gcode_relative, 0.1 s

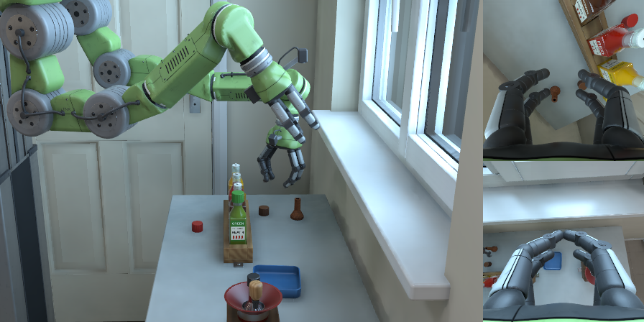R 630 -300 397, 61 0 -79, 0 -100 0, 0, tips 18 -6 146, 18 7 145, -18 24 146, -18 -24 146. L 604 88 146, -11 -6 -99, -87 49 6, 43, tips 18 30 146, 18 -30 147, -18 -30 147, -18 30 147. Base. Camera 504 -1448 719, 0 95 -32, 100 0 1

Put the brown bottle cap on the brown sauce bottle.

T2 G91 G1 X0.4 Y10.9 Z-8.1 A1.1 B-0.1 C11.2 S43.2
